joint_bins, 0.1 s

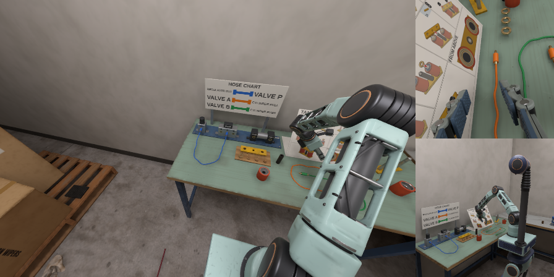R joints 25 50 16 89 -80 50 -62, 619 -316 125, 18 -67 -72, -96 -26 1, 50. Torso joints 428. Base. Head 14 45. Camera -1 155 717, 69 17 -70, 25 -97 0

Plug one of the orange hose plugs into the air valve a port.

131 134 126 120 130 128 129 92 128 128 128 128 128 128
